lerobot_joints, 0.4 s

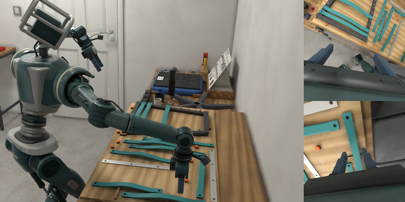R joints 83 112 -100 66 -81 76 6, 131 -756 886, 0 -1 -100, -81 -59 1, 40. L joints 112 30 -76 124 -81 78 -122, 341 -9 1143, 31 -40 -86, -68 -73 10, 110. Torso joints 379. Base. Camera -674 -1346 1641, 67 63 -38, 69 -72 3
{"right_j1.pos": 82.8, "right_j2.pos": 112.2, "right_j3.pos": -99.9, "right_j4.pos": 65.6, "right_j5.pos": -80.8, "right_j6.pos": 75.9, "right_j7.pos": 5.8, "right_grip.pos": 37, "left_j1.pos": 112.4, "left_j2.pos": 30.2, "left_j3.pos": -75.5, "left_j4.pos": 124.0, "left_j5.pos": -81.0, "left_j6.pos": 78.3, "left_j7.pos": -122.1, "left_grip.pos": 100, "t1.pos": 378.9, "forward.pos": 0.0, "left.pos": 0.0, "turn_left.pos": 0.0}

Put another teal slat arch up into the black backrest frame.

{"right_j1.pos": 81.5, "right_j2.pos": 121.5, "right_j3.pos": -105.6, "right_j4.pos": 80.9, "right_j5.pos": -81.5, "right_j6.pos": 68.5, "right_j7.pos": 11.0, "right_grip.pos": 37, "left_j1.pos": 112.4, "left_j2.pos": 30.1, "left_j3.pos": -75.6, "left_j4.pos": 123.9, "left_j5.pos": -81.1, "left_j6.pos": 78.3, "left_j7.pos": -122.1, "left_grip.pos": 100, "t1.pos": 378.9, "forward.pos": 0.0, "left.pos": 0.0, "turn_left.pos": 0.0}
